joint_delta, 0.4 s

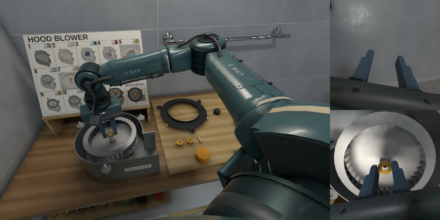R joints 96 32 -102 95 -85 81 75, 481 -126 924, 0 1 -100, 23 97 1, 24. L joints -11 31 -90 30 -67 16 -149, -144 375 396, -42 -10 -90, -75 59 29, 41. Torso joints 374. Base. Head -40 40. Camera 95 -54 1312, 59 -49 -64, -64 -77 0

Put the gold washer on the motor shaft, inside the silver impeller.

R491499496490493493492489 B500500500
